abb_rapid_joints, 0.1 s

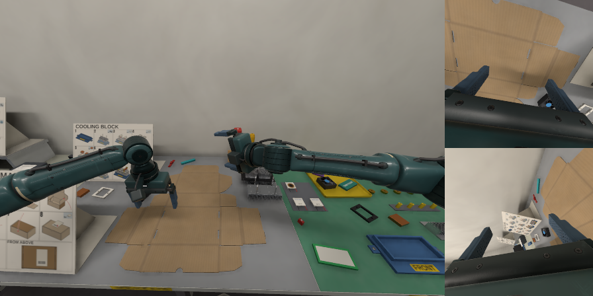R joints 90 38 -94 112 27 -36 -28, 562 0 278, 73 60 -33, -18 -30 -94, 110. L joints 77 50 -77 107 83 -94 55, 446 220 140, 1 0 -100, 1 100 0, 110. Torso joints 392. Base. Camera 120 1 544, 86 1 -50, 1 -100 0
T_ROB_R: MoveAbsJ [90.3,38.4,-93.9,111.6,27.4,-36.4,-28.1], vmax, fine, tool0;
T_ROB_R: g_MoveTo 110.0;
T_ROB_L: MoveAbsJ [77.3,50.5,-77.4,107.2,82.7,-94.4,55.1], vmax, fine, tool0;
T_ROB_L: g_MoveTo 110.0;
Set_torso [391.9];
Set_base [0.0,0.0,0.0];

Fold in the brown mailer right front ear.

T_ROB_R: MoveAbsJ [87.1,34.4,-90.6,109.4,39.8,-51.6,-24.0], vmax, fine, tool0;
T_ROB_L: MoveAbsJ [77.1,50.5,-77.6,107.2,82.6,-94.2,55.1], vmax, fine, tool0;
Set_torso [393.0];
